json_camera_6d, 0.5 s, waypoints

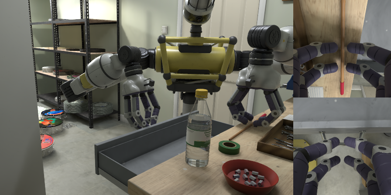R -4 128 1147, 22 97 -1, -72 16 -68, 10, tips 29 -18 234, 29 18 235, -29 18 235, -29 -18 234. L 423 105 977, -1 97 24, -74 -17 65, 20, tips 29 23 211, 29 -23 211, -29 -23 211, -29 23 211. Camera 1214, 2 -97 -24
{"right": {"position": [-0.004, 0.128, 1.147], "rotation": [0.662, -0.159, -0.732, -0.715, 0.156, -0.681], "gripper": 0.010, "thumb": [0.029, -0.018, 0.234], "index": [0.029, 0.018, 0.235], "middle": [-0.029, 0.018, 0.235], "ring": [-0.029, -0.018, 0.234]}, "left": {"position": [0.423, 0.105, 0.977], "rotation": [-0.674, 0.167, -0.720, -0.739, -0.171, 0.652], "gripper": 0.020, "thumb": [0.029, 0.023, 0.211], "index": [0.029, -0.023, 0.211], "middle": [-0.029, -0.023, 0.211], "ring": [-0.029, 0.023, 0.211]}}

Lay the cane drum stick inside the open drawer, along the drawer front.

{"right": {"position": [-0.004, 0.128, 1.147], "rotation": [0.662, -0.159, -0.732, -0.715, 0.156, -0.681], "gripper": 0.011, "thumb": [0.029, -0.018, 0.234], "index": [0.029, 0.018, 0.235], "middle": [-0.029, 0.018, 0.235], "ring": [-0.029, -0.018, 0.235]}, "left": {"position": [0.423, 0.113, 0.978], "rotation": [-0.674, 0.165, -0.720, -0.739, -0.172, 0.652], "gripper": 0.011, "thumb": [0.029, 0.018, 0.211], "index": [0.029, -0.018, 0.211], "middle": [-0.029, -0.018, 0.210], "ring": [-0.029, 0.018, 0.210]}}
